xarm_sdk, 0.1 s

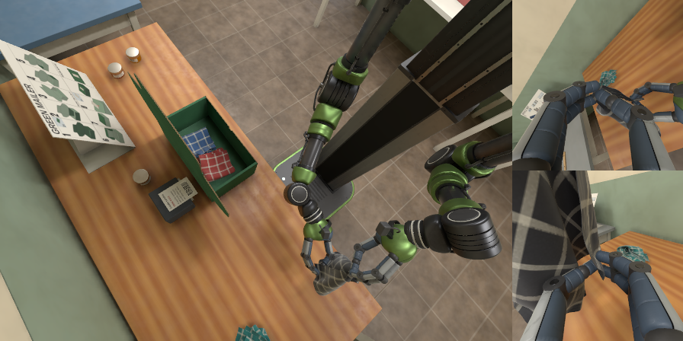R 514 217 181, 61 77 -19, 78 -62 2, 0, tips 0 -6 144, 12 6 146, -12 7 145. L 490 228 361, 87 7 -50, -35 -62 -70, 0, tips 0 5 142, 12 -6 145, -12 -7 145. Base. Camera 705 8 934, -28 -19 -94, -79 60 12
right.set_servo_cartesian([514.2, 216.7, 181.3, 174.6, -79.2, 56.9])
right.set_gripper_position(0)
right.move_thumb(0.0, -5.5, 143.6)
right.move_index(11.5, 6.1, 145.6)
right.move_middle(-11.5, 7.1, 145.4)
left.set_servo_cartesian([489.7, 227.7, 361.0, -125.3, -30.7, -65.6])
left.set_gripper_position(0)
left.move_thumb(0.0, 4.9, 142.3)
left.move_index(11.5, -5.6, 144.7)
left.move_middle(-11.5, -7.1, 145.0)
base.move(0.0, 0.0, 0.0)

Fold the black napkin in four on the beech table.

right.set_servo_cartesian([511.6, 196.7, 186.0, 157.7, -73.9, 73.0])
right.move_thumb(0.0, -0.8, 141.7)
right.move_index(11.5, 1.1, 143.6)
right.move_middle(-11.5, 3.2, 144.4)
left.set_servo_cartesian([488.6, 228.5, 359.2, -127.0, -34.1, -62.9])
left.move_thumb(0.0, -4.0, 138.1)
left.move_index(11.5, 1.5, 141.6)
left.move_middle(-11.5, 1.9, 141.0)
base.move(0.1, -0.1, 0.0)
